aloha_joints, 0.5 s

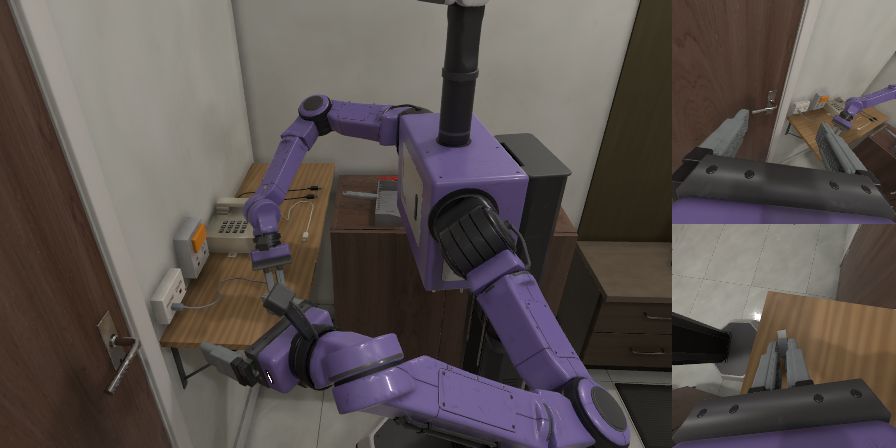R joints 92 40 63 104 107 47 -72, 438 -36 51, -13 56 -82, 97 23 0, 14. L joints 142 120 69 115 105 79 -61, 431 420 391, 70 -66 -28, -68 -73 4, 94. Torso joints 816. Base. Camera 324 887 839, -3 -84 -54, -100 6 -4
[2.486, 2.088, 1.205, 2.010, 1.836, 1.374, -1.070, 1.00, 1.614, 0.695, 1.092, 1.812, 1.861, 0.827, -1.260, 0.15, 0.816, 0.000, 0.000, 0.000]

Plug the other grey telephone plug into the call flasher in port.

[2.486, 2.089, 1.206, 2.011, 1.835, 1.374, -1.069, 1.00, 1.636, 0.713, 1.089, 1.835, 1.856, 0.820, -1.214, 0.00, 0.816, 0.000, 0.000, 0.000]
